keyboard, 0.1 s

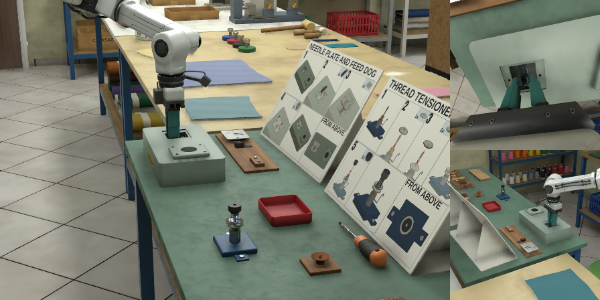R -140 569 1870, 0 100 0, 24 0 -97, 22. Camera 638, 0 32 95, 100 1 0

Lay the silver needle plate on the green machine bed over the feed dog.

> d6 r15 w5 q3 z40
